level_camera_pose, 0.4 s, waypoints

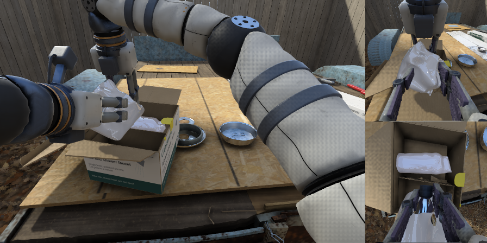R -147 193 477, 2 98 21, 100 0 -10, 28. L -155 161 366, 10 39 91, 99 0 -10, 52. Camera 487, 0 46 89, 100 0 0
R463548369502598521600500490028 L461540342510539591599500490052

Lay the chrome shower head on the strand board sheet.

R463548369502598520600500490019 L461540342510539591599500490051
